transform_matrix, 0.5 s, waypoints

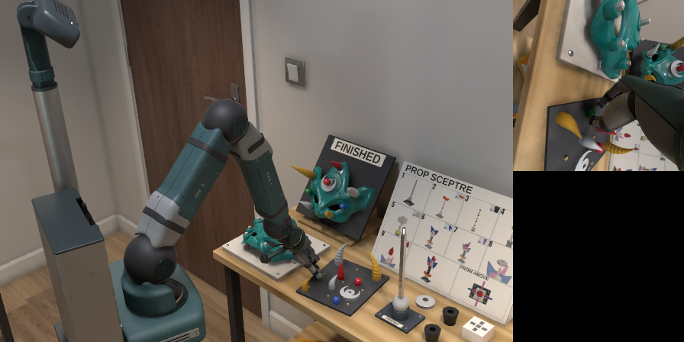R 542 106 810, 37 -43 -82, 51 84 -21, 4, tips 15 32 124, 16 58 126, 6 44 68. Base. Camera -229 -1191 1906, 38 81 -46, 89 -45 -6
matrix: -0.780 0.506 0.368 0.542 0.338 0.836 -0.432 0.106 -0.526 -0.212 -0.823 0.810; gripper: 0.004; thumb: 0.015 0.032 0.124; index: 0.016 0.058 0.126; middle: 0.006 0.044 0.068
base: 0.000 0.000 0.000

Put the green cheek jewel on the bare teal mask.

matrix: -0.793 0.471 0.387 0.533 0.307 0.857 -0.414 0.125 -0.526 -0.209 -0.824 0.882; gripper: 0.000; thumb: 0.016 0.042 0.121; index: 0.018 0.048 0.123; middle: 0.006 0.044 0.064
